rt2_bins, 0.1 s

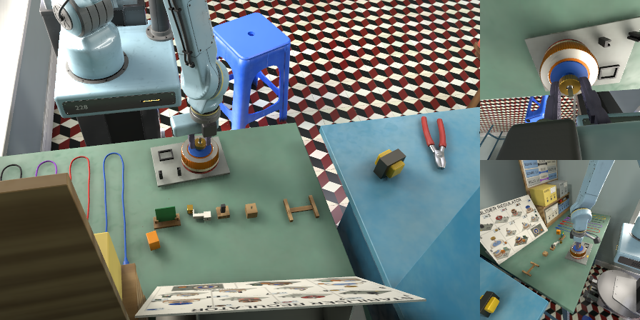R 373 252 76, 0 0 -100, 12 -99 0, 28. Base. Camera 1067 154 875, -61 16 -78, 20 98 5

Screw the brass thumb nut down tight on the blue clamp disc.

0 131 128 128 128 128 87 251 128 128 128
